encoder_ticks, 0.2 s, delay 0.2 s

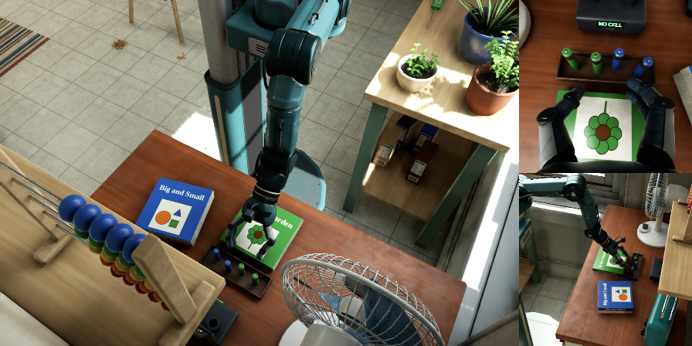R joints 16 63 75 95 10 -36 83, 261 -506 43, 3 -72 -69, -99 -10 6, 55, tips 0 -35 122, 10 34 123, -10 34 123. Torso joints 812. Camera 511 -812 927, -31 47 -83, 85 52 -3
2228,2769,2902,3127,2162,1637,2993,55,0,-35,122,10,34,123,-10,34,123,812

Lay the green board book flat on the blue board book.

2231,2764,2941,3108,2159,1616,2999,55,0,-35,122,10,35,123,-10,35,123,812
